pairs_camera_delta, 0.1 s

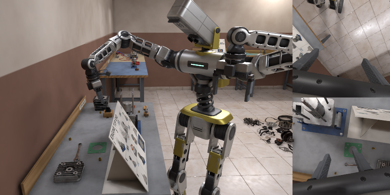R -253 11 1247, 23 89 40, 39 29 -87, 56. L 311 -11 823, 0 95 31, 73 22 -64, 110. Base. Camera 1431, 0 -95 -32

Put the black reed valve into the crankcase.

R: position x=-31 y=+10 z=+16 rotation rx=-0.4 ry=+18.3 rz=+8.2 | L: position x=+0 y=+0 z=+0 | base forward=+0 left=+0 turn_left=+0.0
